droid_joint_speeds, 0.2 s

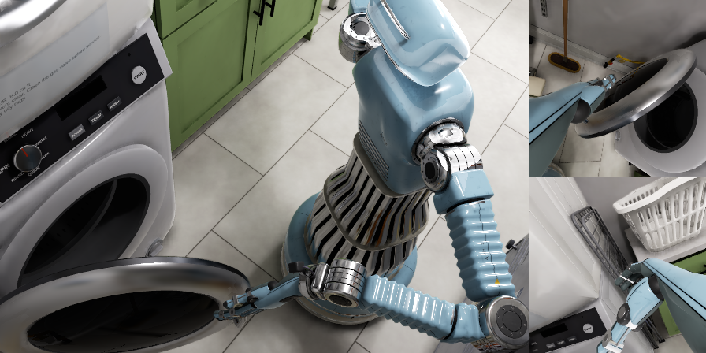R joints 84 147 -13 144 -76 78 -31, 380 -306 1167, 80 37 -47, 31 -93 -20, 108, tips 16 23 126, 25 155 127, 7 155 127, -11 156 122, -28 156 103. L joints 23 81 -8 123 -94 49 -64, 538 183 853, 9 -98 -20, -61 -21 76, 54, tips 58 -140 61, 29 -204 87, 5 -218 91, -19 -206 88, -44 -176 77. Torso joints 229. Camera 763 562 1888, -29 -46 -84, -92 38 10

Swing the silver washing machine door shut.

[0.00, 0.00, -0.01, 0.00, -0.01, 0.00, 0.00, 0.00, 0.000, 0.000, 0.000, 0.000, 0.000, 0.000, 0.000, 0.000, 0.000, 0.000, 0.000, 0.000, 0.000, 0.000, 0.000, 0.51, -0.18, -0.52, -0.01, -0.29, 0.33, 0.24, 0.50, 0.000, 0.000, 0.000, 0.000, 0.000, 0.000, 0.000, 0.000, 0.000, 0.000, 0.000, 0.000, 0.000, 0.000, 0.000, 0.000]
